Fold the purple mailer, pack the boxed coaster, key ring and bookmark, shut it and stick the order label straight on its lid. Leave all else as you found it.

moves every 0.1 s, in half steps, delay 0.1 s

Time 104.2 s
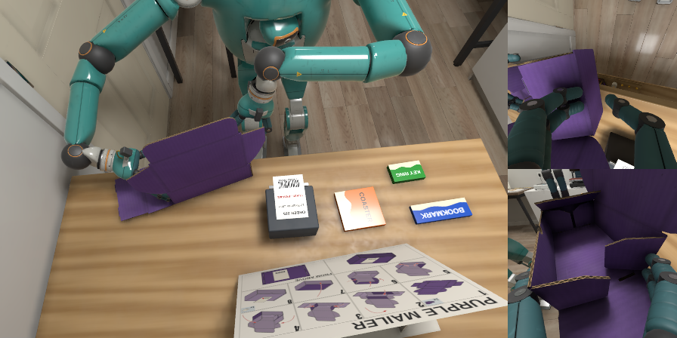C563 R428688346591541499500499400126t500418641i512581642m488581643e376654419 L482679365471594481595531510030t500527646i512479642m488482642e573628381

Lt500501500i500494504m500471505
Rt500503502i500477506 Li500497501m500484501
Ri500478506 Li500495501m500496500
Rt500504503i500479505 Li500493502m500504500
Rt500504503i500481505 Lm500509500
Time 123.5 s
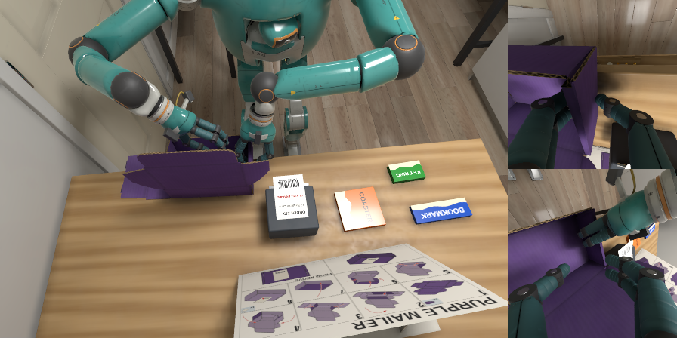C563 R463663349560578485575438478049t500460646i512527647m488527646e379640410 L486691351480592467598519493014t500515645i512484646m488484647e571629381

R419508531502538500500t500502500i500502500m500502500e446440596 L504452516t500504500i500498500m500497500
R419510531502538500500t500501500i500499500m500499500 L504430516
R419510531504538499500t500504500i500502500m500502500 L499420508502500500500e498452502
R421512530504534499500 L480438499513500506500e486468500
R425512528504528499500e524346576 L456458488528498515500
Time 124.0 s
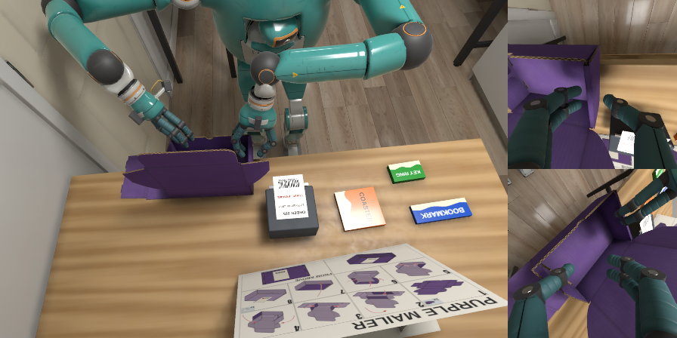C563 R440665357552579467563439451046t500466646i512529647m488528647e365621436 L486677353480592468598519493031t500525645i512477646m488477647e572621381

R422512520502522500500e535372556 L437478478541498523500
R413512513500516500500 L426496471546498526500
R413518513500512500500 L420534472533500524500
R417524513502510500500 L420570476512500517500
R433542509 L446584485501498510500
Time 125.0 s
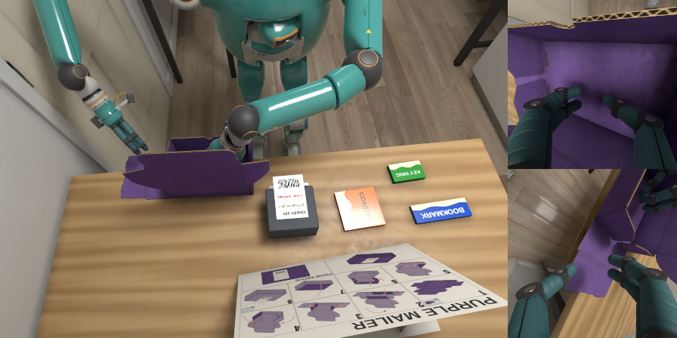C563 R404685363544580459550440438045t500468646i512530647m488530647e368599450 L461691346458591499591542504031t500524645i512477646m488477647e552638381

R500544500 L500520500t500501501
Lt500503502
L498516500t500505503
R500500500 Lt500507503
Lt500508504
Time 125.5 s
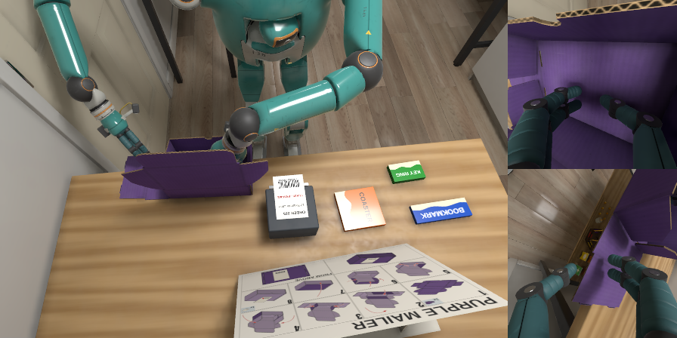C563 R403694363544580459550440438045t500468646i512530647m488530647e367605447 L462693346458591498591542504025t500519643i512477646m488477647e553639381

R496502486500502500500 L496516501t500509504
R494502472500504500500 L498520500t500510504e502504500
R493502465500504500500 Lt500511504
R493500465 Lt500512504
R499472476494494503500 L496520501t500513504
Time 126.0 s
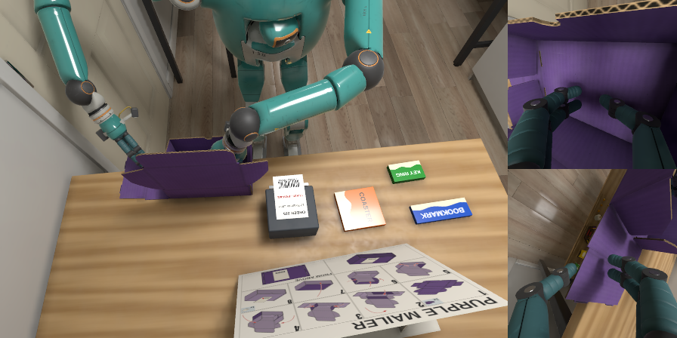C563 R402694359543580458549440437045t500468646i512530647m488530647e366608445 L462693346458591498591542504025t500519644i512477646m488477647e553638381

R505438491489482506500 Lt500514505
R516420500487474508500 Lt500515505
R526420501485472510500 Lt500516505
R536426501483470508500 Lt500517504
R545432502485470508500 Lt500518504
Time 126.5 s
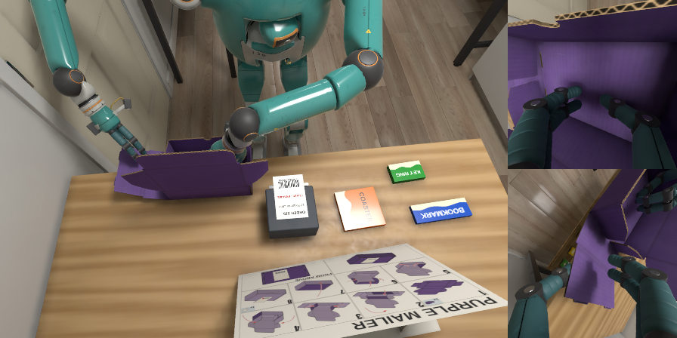C563 R405679356545578457562438452046t500467646i512530647m488530647e368602448 L461693346458591498591542504026t500520644i512477646m488477647e553638381

R553442503485468506500 Lt500519504
R557450505485468506500t500502499 Lt500519504
R563458504486470504500 Lt500520504
R571468503490472503500t500503499 Lt500520504
R576482498496476499500 Lt500520504
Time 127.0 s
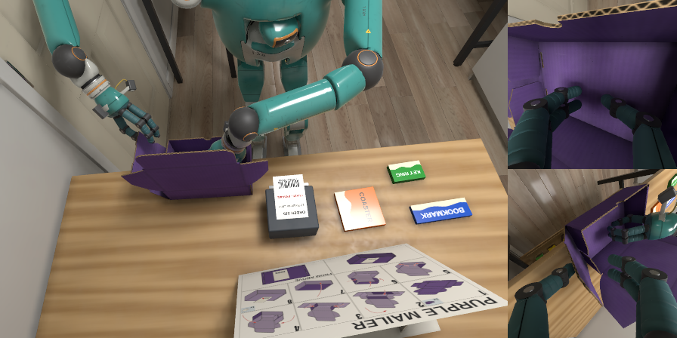C563 R420663358552575460576437481046t500468645i512530647m488530647e369599450 L461693346458591498591542504027t500521645i512477646m488477647e552638381

R578494494503482496500 Lt500520504
R578512494507486495500t500502500
R572528493509488495500 Lt500520504
R522514495504494498500 Lt500520504
R458486499496504501500
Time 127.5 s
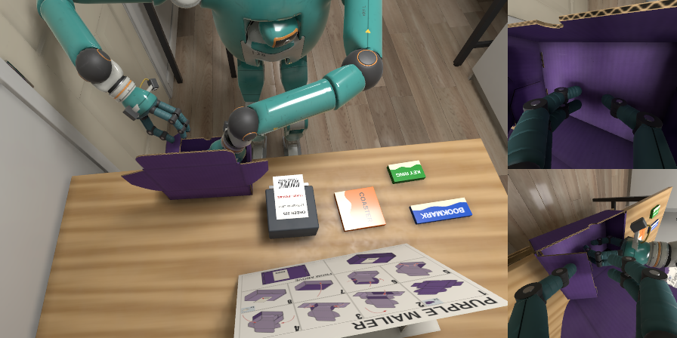C563 R441663358560575471576436493045t500468645i512530647m488530647e366614438 L461693346458591498591542504028t500522645i512477646m488477647e552638381

R420486504494514503500t500500501
R412504503496516502500t500499501
R416518505498518502500t500499501
R423524512502522502500t500499500
R433530525508524499500t500499500
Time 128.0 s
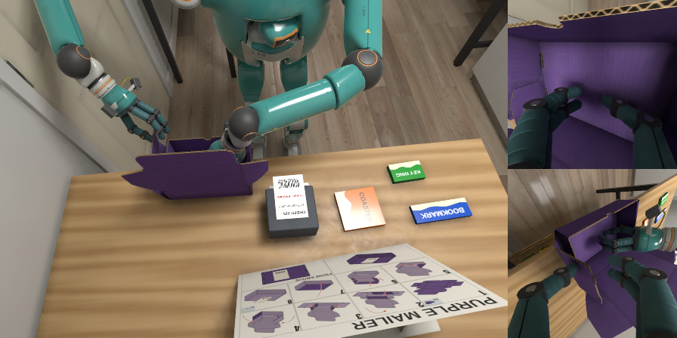C563 R423663359555575463577437487043t500470646i512530647m488530647e369600449 L461693346458591498590542504028t500522645i512477646m488477647e552638381

R444534537512526496500t500501500i500498500m500498500
R463530553510522497500t500504499e510476545
R478522563508514497500t500508498i500495499m500495499e507484556
R490512546504508498500t500501500i500499500m500499500e505490540 Lt500521503
R496506519
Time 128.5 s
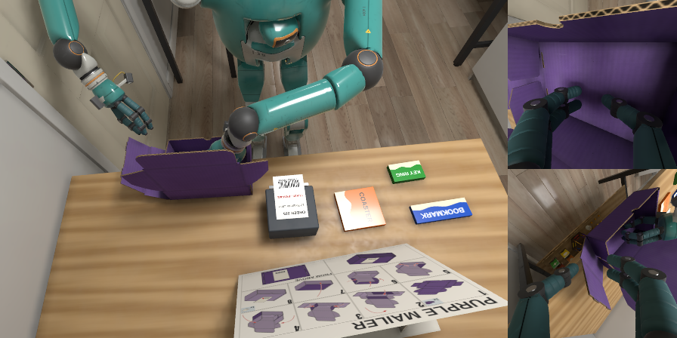C563 R410670371549577458571437467039t500472645i512528647m488528646e372591461 L461693346458591498590542504028t500522645i512477646m488477647e552638381

R500502500502500500500
hold
R500502498t500502500i500498500m500498500 Lt500520504
R492508497504502503500t500503500
R481516496509506509500t500502500m500499500e497506492 Lt500519504
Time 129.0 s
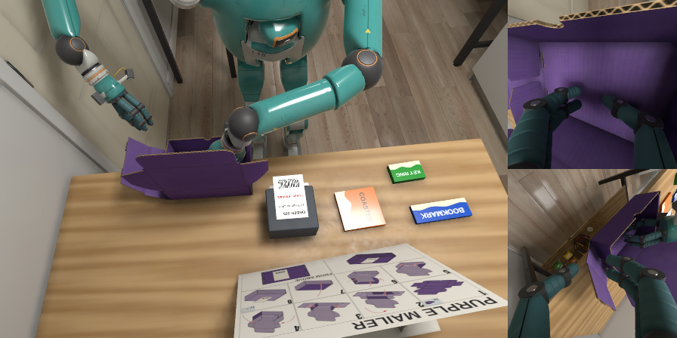C563 R409671373548577458570437466039t500472646i512528647m488528646e372591463 L461693346458590498590543504029t500523644i512477646m488477647e552638381

R477520495511508511500t500501500m500499500
R475520495511508511500t500505498i500496499m500496499
R475520495512508513500t500505500i500495500m500495500
R475520497512508513500
R477520497511508511500t500503501i500496501m500496501
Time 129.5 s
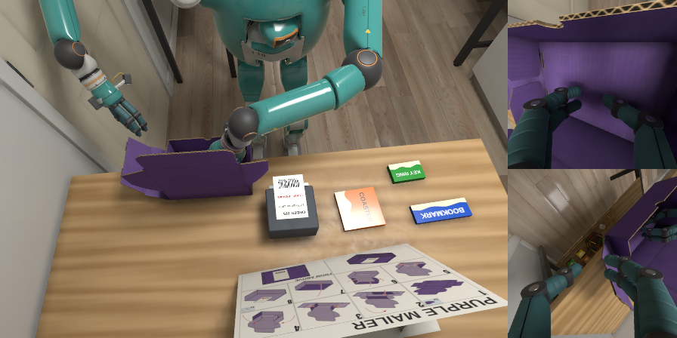C563 R403676372538585463573448455030t500477645i512524646m488524646e372591459 L461693346458591498590542504029t500523644i512477646m488477647e552638381

R477520495511508511500t500504500i500496500m500496500
R475520495512508513500t500505500i500495500m500495500 Lt500519505
R475520495512508513500t500505500i500494500m500495500
R475520495511508511500t500504500i500495500m500495500
R477520495511508511500t500504500i500495500m500495500 Lt500519504
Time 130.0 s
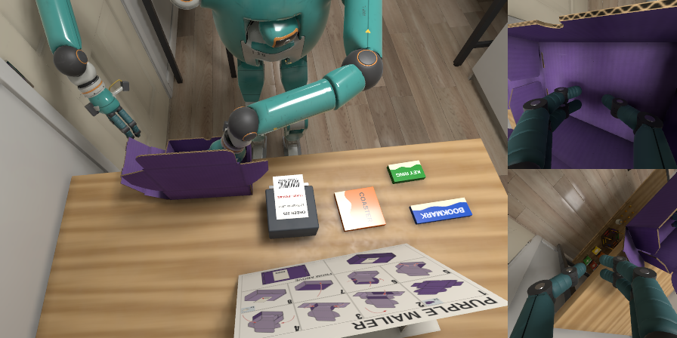C563 R397681372526592470574461445018t500483645i512518647m488518647e371592454 L461692346458591498590542504029t500522645i512477646m488477647e552638381

R486516482498508502500t500501500i500499500m500499500
R496512466479506493500t500505499i500496499m500497499
R500506456468506490500t500501500i500499500m500499500
R500506452468508488500t500504499i500496499m500496499
R501506445472506489500t500499500i500499500m500500501
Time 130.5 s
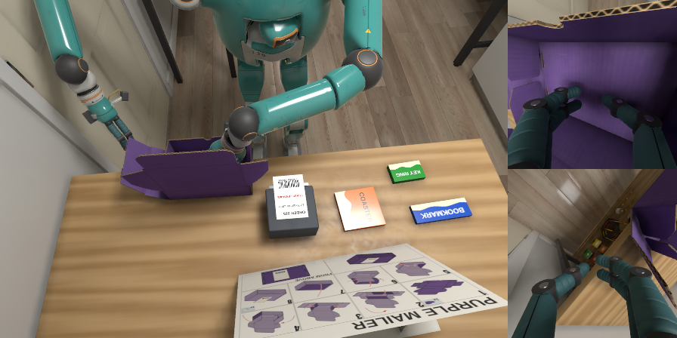C563 R394685365524589460570456444008t500488645i512513646m488513646e370595452 L461692346458591498590542504028t500522645i512477646m488477647e552638381

R502504439479504493500m500499500
R518500455487498494500t500498501
R538496479495492495500
R548492494499488494500
R548492498501486494500
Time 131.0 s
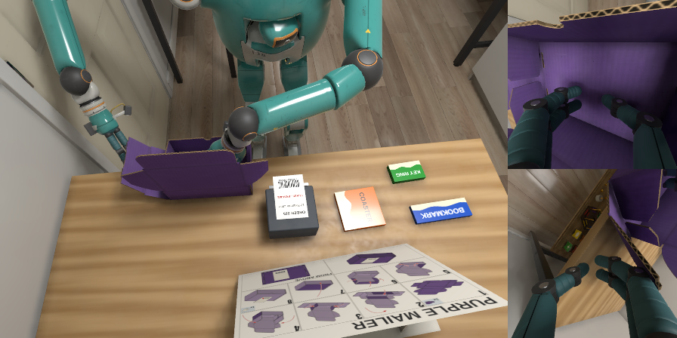C563 R398685354531579447565442452008t500487645i512511646m488512646e368602449 L461692346458591498590542504028t500522645i512477646m488477647e552638381

R542488497503480490500
R532482496504472485500t500498500i500503500m500502500
R526476495504466483500
R526476495502464484500t500498500i500504501
R528482494502466484500t500498500i500505501m500503500
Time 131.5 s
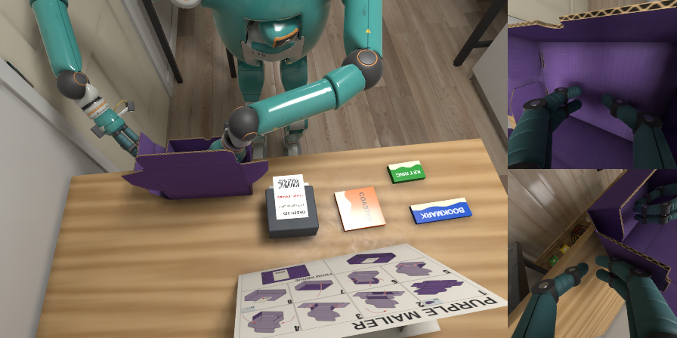C563 R409680354550576457568436465011t500485646i512513646m488513646e366607446 L461692346458591498590542504028t500522645i512477646m488477647e552638381

R528490494504466485500t500498500i500505501 Lt500518503
R527494492504466485500i500505500
R529494492502466484500
R528496494502466484500
R523498493504466485500
